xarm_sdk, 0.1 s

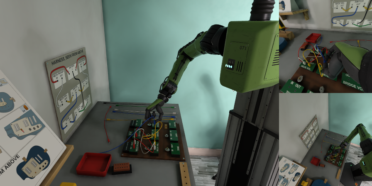R 314 -269 898, 18 57 -80, 90 -42 -9, 0, tips 17 35 106, 20 54 108, 6 45 62, -10 43 55. Base. Camera 698 451 1412, -36 -85 -38, -92 39 -2
arm.set_servo_cartesian([314.0, -269.4, 897.9, -173.5, -36.0, 61.1])
arm.set_gripper_position(0)
arm.move_thumb(16.7, 35.0, 106.0)
arm.move_index(19.9, 53.8, 108.2)
arm.move_middle(6.4, 44.8, 62.5)
arm.move_ring(-10.0, 43.4, 55.0)
base.move(0.0, 0.0, 0.0)

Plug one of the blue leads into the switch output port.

arm.set_servo_cartesian([311.4, -271.4, 875.2, -179.1, -41.1, 64.9])
arm.move_thumb(19.2, 48.0, 99.5)
arm.move_index(21.4, 41.8, 100.7)
arm.move_ring(-10.0, 43.4, 55.3)
